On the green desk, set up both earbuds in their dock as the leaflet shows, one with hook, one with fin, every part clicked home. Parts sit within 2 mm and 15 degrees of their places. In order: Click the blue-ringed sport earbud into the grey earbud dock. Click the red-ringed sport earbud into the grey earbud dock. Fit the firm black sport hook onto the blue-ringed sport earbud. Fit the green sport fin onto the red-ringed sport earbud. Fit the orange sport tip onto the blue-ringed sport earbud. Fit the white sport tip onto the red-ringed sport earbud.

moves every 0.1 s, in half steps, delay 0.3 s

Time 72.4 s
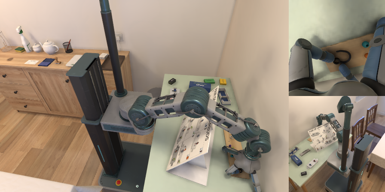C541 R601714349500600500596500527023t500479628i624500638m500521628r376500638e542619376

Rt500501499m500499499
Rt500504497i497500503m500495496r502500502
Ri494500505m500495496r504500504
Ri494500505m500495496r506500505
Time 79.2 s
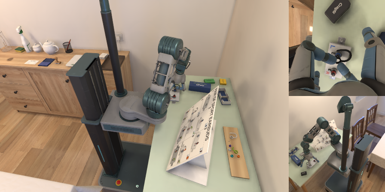C541 R546704502488599512569517430010t500486627i598500655m500514627r403500656e526594445

R500502500500498500500i506500497r494500497
R500506500501496501500i508500496r492500496
R500512500501494501500i507500497r493500496
R500514500i505500498r495500497
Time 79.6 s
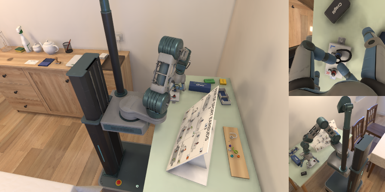C541 R546704502488599512569517429010t500485627i598500655m500514627r402500656e526595445

R500514500
R500510500
R497506500
R496504502
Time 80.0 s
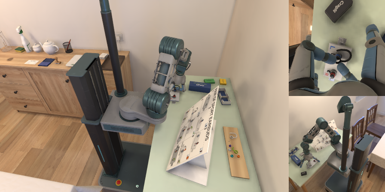C541 R546707502487598512571518432010t500485627i606500651m500514627r394500652e527595446

R497502503
R497502503
R497502503497500497500i500500499m500498499
R497502503494500492500t500502498
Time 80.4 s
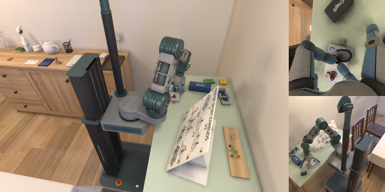C541 R546708502487598512571518432010t500485627i607500651m500514627r394500651e527596447

R499502501491500489500i498500501m500497498r503500501
R499502501489500488500t500503498i495500503m500496498r505500503
R500502500487500488500t500503498m500495497r506500503
R500502500487500488500t500503497i494500503m500494496r505500503
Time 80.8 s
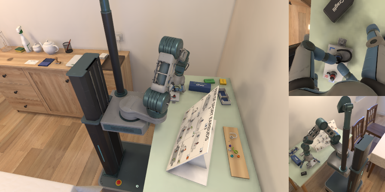C541 R546708502491599510571513431010t500486627i607500651m500514626r394500651e527596448

R500502500491500492500t500504497i495500503m500494495r504500502
R500500500497500494500t500503497i496500502r503500502
Ri497500501m500495496r503500501
Rt500501499m500497498r501500500
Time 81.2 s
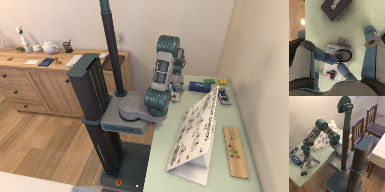C541 R546709502499600501572502430010t500486627i601500654m500514627r400500654e524595452

Ri504500498m500498498r497500498
R500502500i507500497r493500497
R500506500i508500496r492500496
R500512500i506500497r494500497
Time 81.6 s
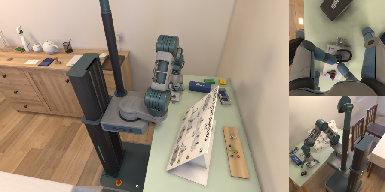C541 R546709502500600501572500430010t500486627i597500655m500514627r402500655e523595452

R500518500i502500499m500497498r498500499
R500522500t500503499i498500501m500495498r502500501
R500520500t500504498i496500502m500493497r504500502
Rt500506497i495500502m500490495r505500502
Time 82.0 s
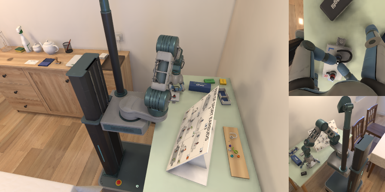C541 R546709502500600501572500430010t500486626i606500652m500515625r395500652e524596453

Rt500506496i495500502m500489493r505500502
Rt500507496i496500502m500488493r504500502
Ri497500502
R500512500r502500502
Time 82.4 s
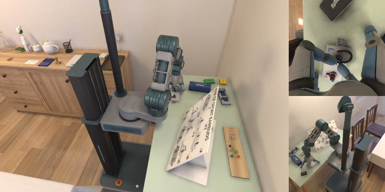C541 R546710502501600501572500430010t500486625i602500654m500515624r398500654e524596453

R500504500r502500501
R500496500
R500492500
R500492500
Rt500506494i499500500m500490491
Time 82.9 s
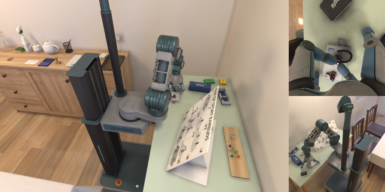C541 R546710502500600501572500430010t500486626i598500656m500514626r402500656e524596453

R500494500500500500500t500505495m500492492
Rt500504496m500493493r501500500
Rt500503497m500494494
Rm500495495
Rt500502497m500496495
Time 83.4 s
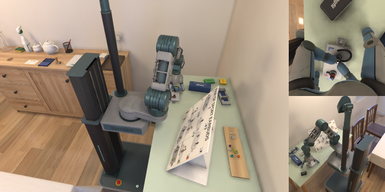C541 R546709501500600500572500430009t500486627i597500656m500514628r402500656e523595452

Rt500495502i527500482m500506502r473500482
Rt500491503i522500487m500511504r476500486
Ri520500487r478500485
Ri509500492r490500492
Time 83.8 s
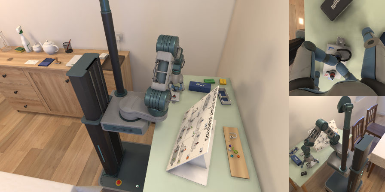C541 R546708502500600501572500430003t500488625i597500656m500510624r404500656e523595452

Rt500498500i506500495
hold
R500500500
hold
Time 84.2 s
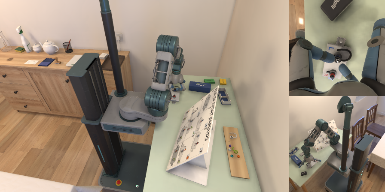C541 R546708502500600500572500430022t500480628i621500641m500520627r378500640e523595452

hold
R500482500
R504464498500498500500
R519458493500492500500
R539464484500484500500
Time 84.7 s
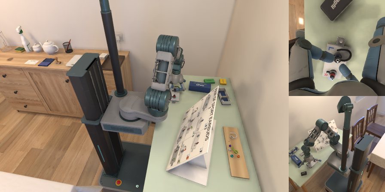C541 R546708501500600500572500430023t500479627i624500638m500521628r376500638e523595452

R564472471500474500500
R580478462500468500500
R590484454500464500500
R592488449500464500500
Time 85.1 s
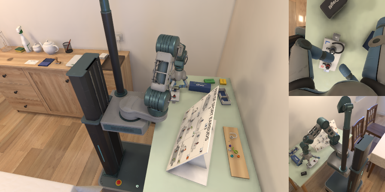C541 R552700499500600501577500437023t500479627i624500638m500521628r376500638e523593448

R589492443499464499500
R588496439500464497500
R586500435501464499500
R584504431501464499500
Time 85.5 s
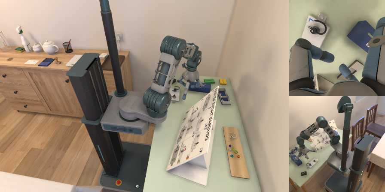C541 R570697490499600501591501459023t500479627i624500638m500521628r376500638e529594443

R581508428500466500500
R577512427499466499500
R575516423500468497500e537528468
R569518417501470499500
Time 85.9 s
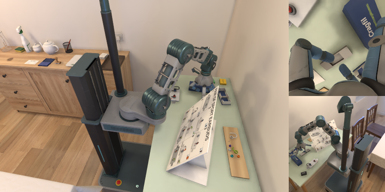C541 R588697476500600502599501484023t500479627i624500638m500521628r376500638e536596438

R561518412501472499500
R555518409501472499500
R543516404501474499500
R532514396503478500500
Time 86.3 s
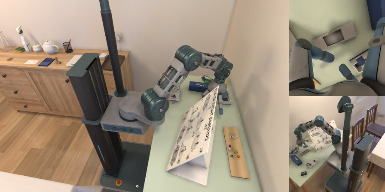C541 R604700459499600502600501507023t500479627i624500638m500521628r376500638e545602432

R517506394506480500500
R506498392506482500500
R493492391506486500500
R485488392506490503500
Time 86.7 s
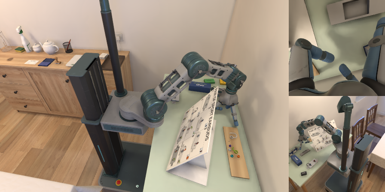C541 R612703438498600504597501525023t500479627i624500638m500521628r376500638e550606423

R478488394506494503500
R476488395
R475492394e473502443
R476496395497502500500e475506447
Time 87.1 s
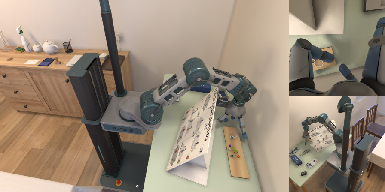C541 R611702416497600508594500535023t500479627i624500638m500521628r376500638e548606409

R483504396494508500500
R489512401491512498500
R496522415490512496500
R498528431489510498500
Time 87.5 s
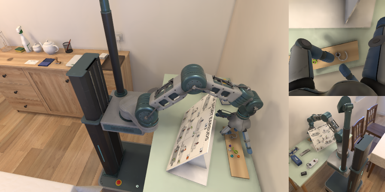C541 R606700393497600508594500535023t500479627i624500638m500521628r376500638e543606397

R501528455491508498500
R503526476494506497500
R501516490
hold
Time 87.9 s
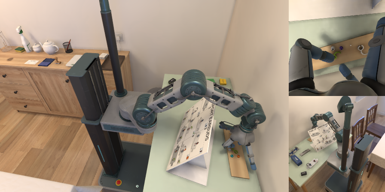C541 R605705377499600502596500527023t500479627i624500638m500521628r376500638e542608391

hold
hold
hold
R504510498499502501500
